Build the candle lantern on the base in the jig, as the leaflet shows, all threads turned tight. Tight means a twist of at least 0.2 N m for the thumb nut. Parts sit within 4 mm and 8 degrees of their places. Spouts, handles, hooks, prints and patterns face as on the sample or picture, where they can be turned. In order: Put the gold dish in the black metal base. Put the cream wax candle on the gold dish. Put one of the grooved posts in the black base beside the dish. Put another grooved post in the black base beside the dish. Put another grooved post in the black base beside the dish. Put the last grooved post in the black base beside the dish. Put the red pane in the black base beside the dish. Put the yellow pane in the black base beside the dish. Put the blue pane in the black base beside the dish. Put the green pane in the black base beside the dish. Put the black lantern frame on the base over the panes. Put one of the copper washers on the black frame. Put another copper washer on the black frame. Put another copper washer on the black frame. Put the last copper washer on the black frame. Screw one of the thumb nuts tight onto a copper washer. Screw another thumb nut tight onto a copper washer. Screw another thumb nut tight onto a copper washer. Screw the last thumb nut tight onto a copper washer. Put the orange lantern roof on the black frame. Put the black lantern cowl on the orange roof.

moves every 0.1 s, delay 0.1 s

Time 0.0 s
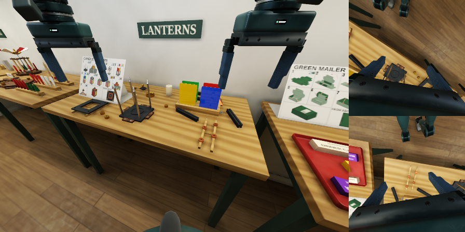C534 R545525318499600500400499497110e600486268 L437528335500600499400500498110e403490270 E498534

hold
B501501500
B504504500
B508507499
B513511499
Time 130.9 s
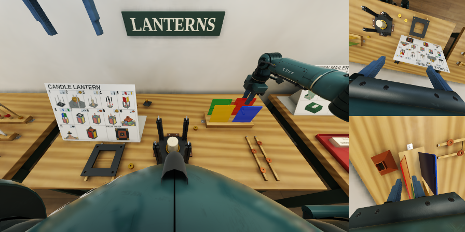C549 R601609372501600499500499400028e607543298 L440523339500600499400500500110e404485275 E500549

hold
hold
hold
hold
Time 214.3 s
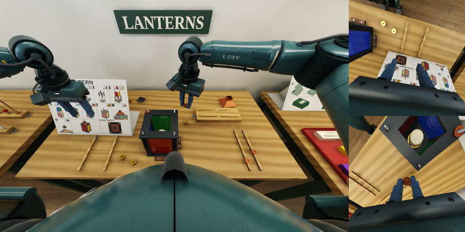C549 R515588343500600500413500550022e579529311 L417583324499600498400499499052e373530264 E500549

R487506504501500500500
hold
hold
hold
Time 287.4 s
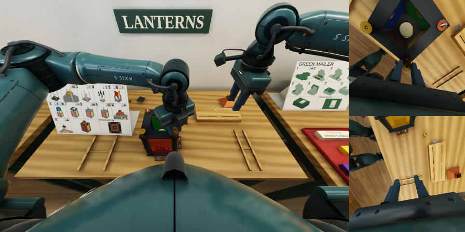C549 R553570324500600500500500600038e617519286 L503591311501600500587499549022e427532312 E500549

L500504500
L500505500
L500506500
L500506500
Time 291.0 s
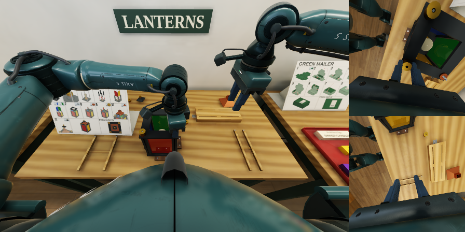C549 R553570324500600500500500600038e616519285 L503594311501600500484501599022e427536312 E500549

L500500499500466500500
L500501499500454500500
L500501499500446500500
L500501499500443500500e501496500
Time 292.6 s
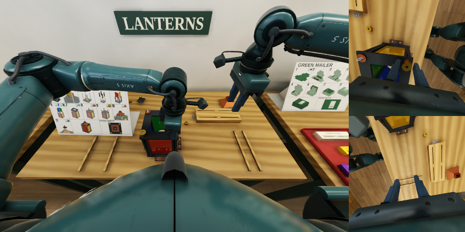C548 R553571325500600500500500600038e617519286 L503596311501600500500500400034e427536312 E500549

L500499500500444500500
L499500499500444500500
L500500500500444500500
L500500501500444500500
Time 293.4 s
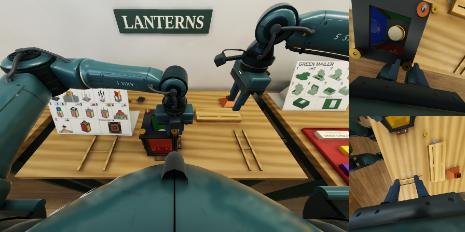C549 R553570324500600500500500600038e616519285 L503595311501600500600499503034e427535312 E500549

L500500500500445500500
L500500500500451500500
L500500500500460500500
L500500500500477500500
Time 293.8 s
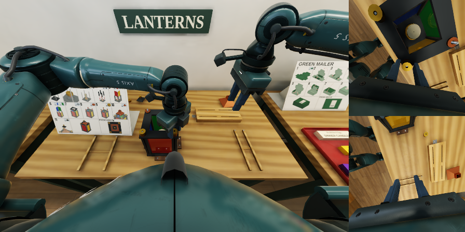C549 R553570324500600500500500600038e616519285 L503595311500600500559500581034e427534312 E500549

hold
hold
hold
L500500500500516500466
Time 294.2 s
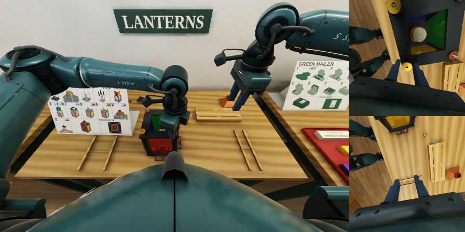C549 R553570324500600500500500600038e616519285 L503595311500600500541500591034e427534312 E500549

L500500500500534500500
L500500499500546500500e501499500
L500500500500553500500
L500500500500556500500
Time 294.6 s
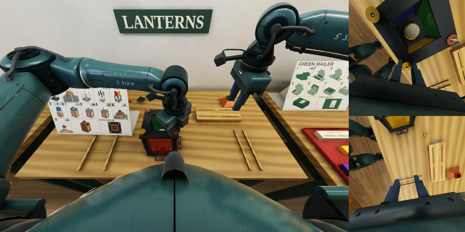C549 R553570325500600500500500600038e616519285 L503595311500600500576500565023e427534312 E500549

L500500500499556500500
L500500500499556500500
L500500500500556500500
L501500500500556500500
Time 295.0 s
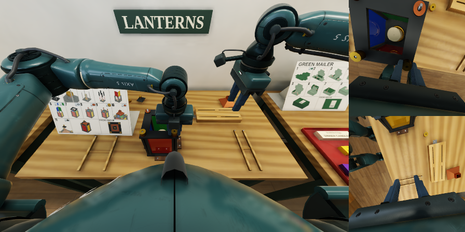C549 R553570324500600500500500600038e617519285 L503595311501600499599499486022e427535312 E500549

L501500500499556500500
L501500500499556500500e501498500
L501500500500556501500
L501500500500556501500
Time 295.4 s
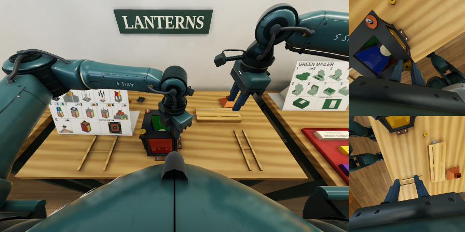C549 R553570324500600500500500600038e617519285 L503595311501600499564499423022e427535312 E500549

L501500499499556501500
L501500499499556501500
L501500499499556501500
L501500499499556500500
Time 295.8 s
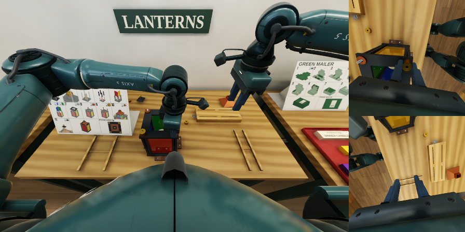C549 R553570324500600500500500600038e617519285 L503595311500600500474500403022e427536312 E500549

L501500499499557500500
L501500499500557501500
L501500499499556501500
L501500499499556501500e500496500
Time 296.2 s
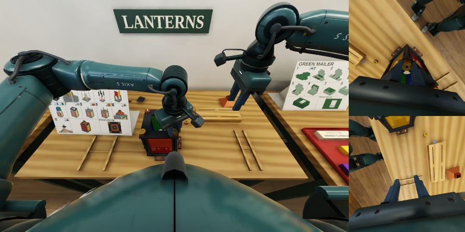C549 R553570324500600500500500600038e617519285 L503595311501600500415500447022e427536312 E500549

L501500499499556501500
L500500499499556501500
L500500499500556501500
L500500499500556501500
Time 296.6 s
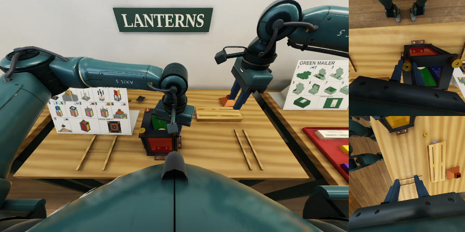C549 R553568324500600500500500600038e616518285 L503594311501600500408501539022e427535312 E500549

L500500499500555501500
L500500499500549501500
L500500499500540501500e502497501
L500499499500524501500
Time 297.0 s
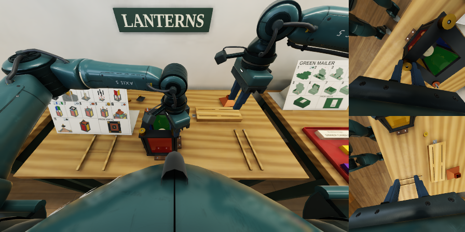C549 R553568324500600500500500600038e616518285 L503594311501600500456501590022e427536312 E500549

hold
hold
hold
L500499499500483501512
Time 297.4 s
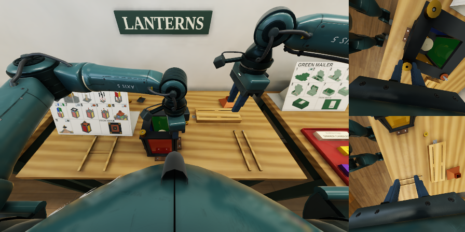C549 R553571324500600500500500600038e617519285 L503596311501600500485501599022e427538312 E500549

L500499499500465501500
L500500499500454501500
L500500500500447500500
L500500500500444500500
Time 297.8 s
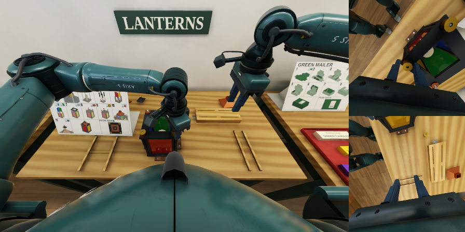C549 R553571325500600500500500600038e617519286 L503596311501600500444501583034e427538312 E500549

L500500500500444500500
L500500500500444500500
L500500500500444499500
L500500500500444499500
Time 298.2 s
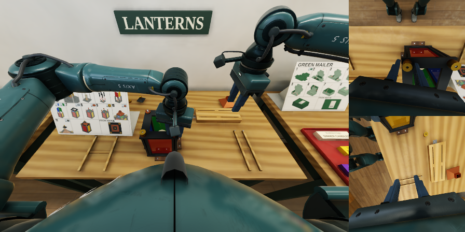C549 R553571325500600500500500600038e617519285 L503596311501600499403501523034e427538312 E500549

L500501500499444500500e500499500
L500501500499444500500
L500500500500444500500
L500500500500444500500
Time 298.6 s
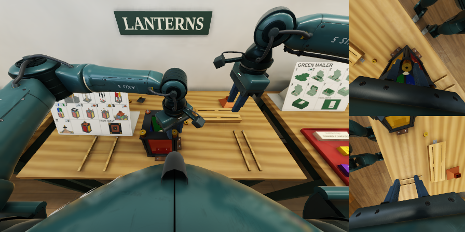C549 R553571325500600500500500600038e617519285 L503597311501600499425500434034e427539312 E500549

L500500501500444499500
L500500501500444499500
L500500500500444500500
L500500500500444500500e501497501
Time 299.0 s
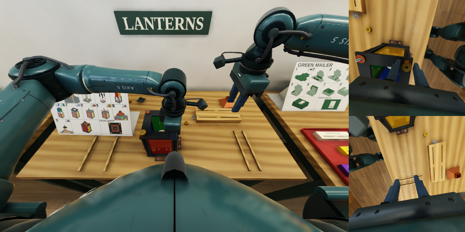C549 R553571324500600500500500600038e617519285 L503597311502600499500499400034e426539312 E500549

L500500500500444500500
L500500500500444500500
L500500500500444500500
L500500500500444500500
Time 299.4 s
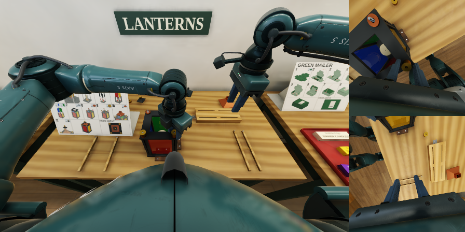C549 R553571325500600500500500600038e617519286 L503597311502600500575499434034e427539312 E500549

L500500500500444499500
L500500500500444499500e499499500
L499500500500444500500
L499500500499444500500
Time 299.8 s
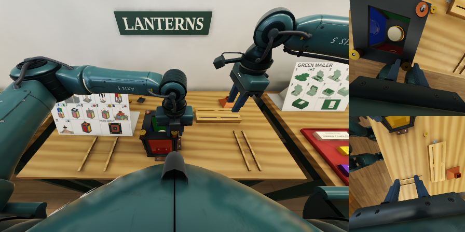C549 R553571324500600500500500600038e617519285 L503597311502600501599498513034e427539312 E500549

L500500500499445500500
L500500500500451500500
L500500500500460500500
L500500500500477500500
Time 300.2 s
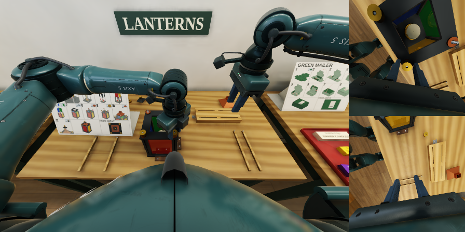C549 R553571324500600500500500600038e617519285 L503597311501600500559499581034e427540312 E500549

L500500500500492500500
hold
hold
L500500500500517500466
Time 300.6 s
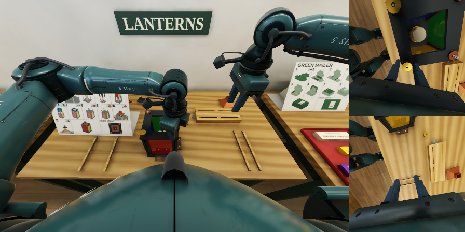C549 R553571324500600500500500600038e617519285 L503597311501600500541499591034e427540312 E500549

L500500500500535500500
L500500500500546500500
L500500500500552501500
L500500500500555501500e501496501
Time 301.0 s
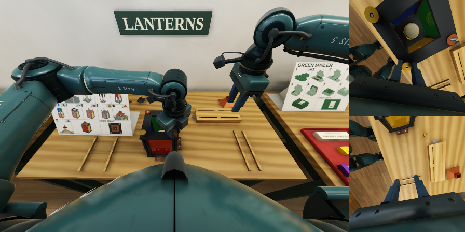C549 R553571324500600500500500600038e617519285 L503597311501600500576499565023e427540312 E500549

L500500500500556501500
L500500500500556501500
L500500500499557501500
L501500500500557501500
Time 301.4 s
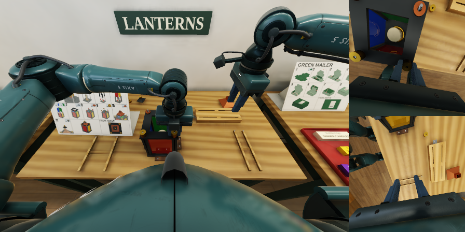C549 R553571324500600500500500600038e617519285 L503597311501600500599499486023e427539312 E500549

L501500500500556501500
L501500500500556501500
L501500500500557501500
L501500500500556500500
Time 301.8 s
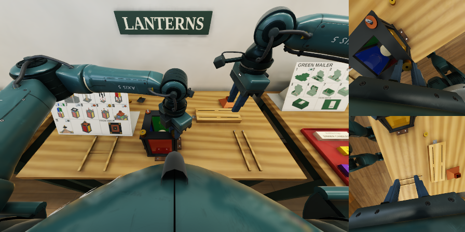C549 R553571324500600500500500600038e617519285 L503597311501600500563500423023e427539312 E500549

L501500500500556500500
L501499499500556500500
L501499499500556500500
L501499499500556501500e500497500
